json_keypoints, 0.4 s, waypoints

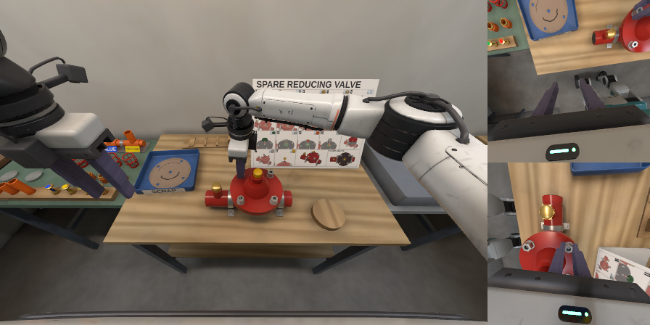R 498 9 127, 0 0 -100, 99 -12 0, 18. L 329 270 278, 0 0 -100, 0 -100 0, 55. Base. Head 0 48. Camera 149 0 564, 67 0 -74, 0 -100 0
{"right": {"points": [498.1, 8.6, 247.2, 479.2, 10.9, 127.2, 517.0, 6.3, 127.2]}, "left": {"points": [329.2, 269.5, 397.7, 328.9, 232.1, 277.7, 329.2, 306.9, 277.7]}, "base": [0.0, 0.0, 0.000], "head": [0.001, 0.837]}

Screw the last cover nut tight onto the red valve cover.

{"right": {"points": [497.4, 9.7, 247.4, 472.6, 12.4, 127.4, 522.1, 7.1, 127.4]}, "left": {"points": [328.9, 269.7, 397.6, 328.7, 232.1, 277.6, 328.9, 306.9, 277.6]}}
